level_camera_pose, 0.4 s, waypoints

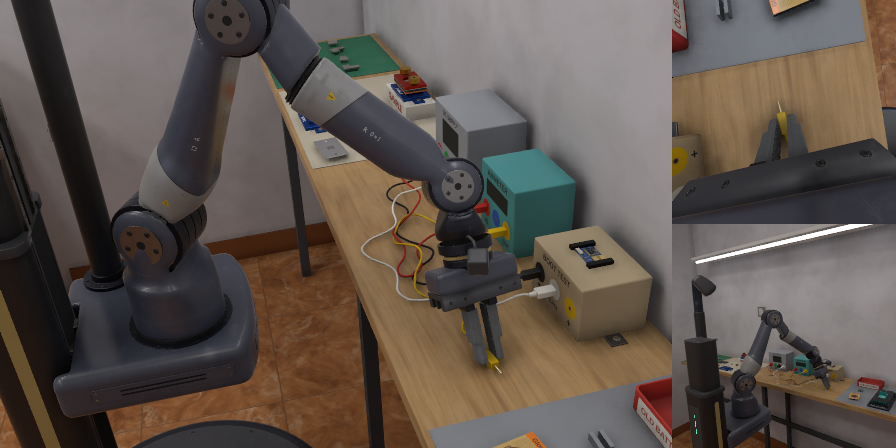R 144 658 755, 15 90 -40, -94 0 -35, 12. Base. Camera 674, -4 51 86, 100 8 0
R536664439515590460406500465012 B500500500

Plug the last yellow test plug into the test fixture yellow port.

R536664439516590460407500464000
